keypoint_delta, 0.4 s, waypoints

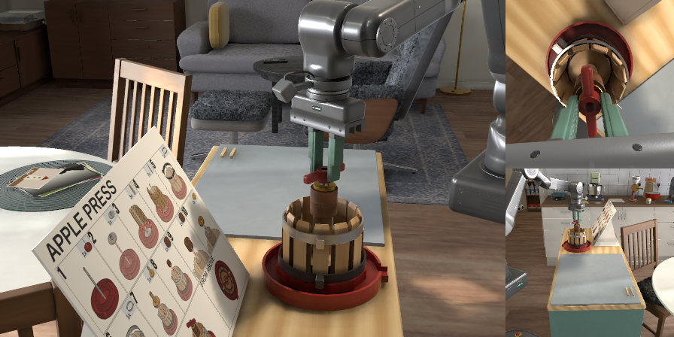R 111 364 925, 0 100 0, -68 0 73, 25. Base. Camera 561, 0 36 93, 100 1 0

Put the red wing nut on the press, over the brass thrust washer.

R500501500467500512529500486 B500500500
